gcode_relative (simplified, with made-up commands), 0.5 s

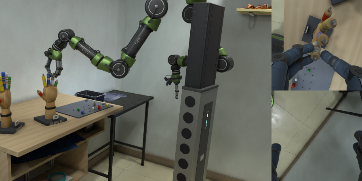R 208 -269 134, 33 -37 -87, 76 -43 48, 126, tips 0 -75 146, 12 74 147, -12 74 147. L 552 519 269, -4 14 -99, 98 22 -1, 11, tips 0 15 144, 12 -13 146, -12 -12 146. Base. Camera -730 1457 552, 58 -79 -22, -79 -60 7

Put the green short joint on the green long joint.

T2 G91 G1 X6.9 Y-65.4 Z10.4 A-1.2 B0.2 C-7.0 S39.8
T2 M100 (thumb) 0.0 12.2 0.9
T2 M100 (index) 0.0 -13.6 1.0
T2 M100 (middle) 0.0 -13.8 1.0
